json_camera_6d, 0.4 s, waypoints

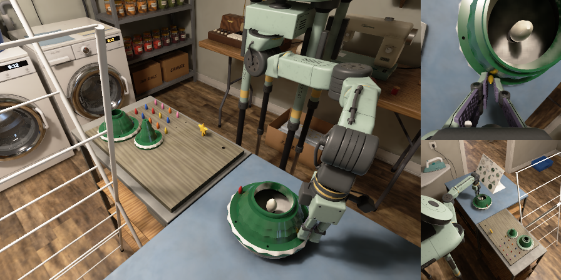R 225 206 564, -1 77 63, 27 -61 75, 11. Base. Camera 591, 1 -77 -63
{"arm": {"position": [0.225, 0.206, 0.564], "rotation": [-0.961, -0.181, 0.207, 0.275, -0.606, 0.746], "gripper": 0.011}, "base": [0.000, 0.000, 0.000]}

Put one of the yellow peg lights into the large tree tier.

{"arm": {"position": [0.225, 0.207, 0.565], "rotation": [-0.962, -0.175, 0.212, 0.275, -0.609, 0.744], "gripper": 0.026}, "base": [0.000, 0.000, 0.000]}
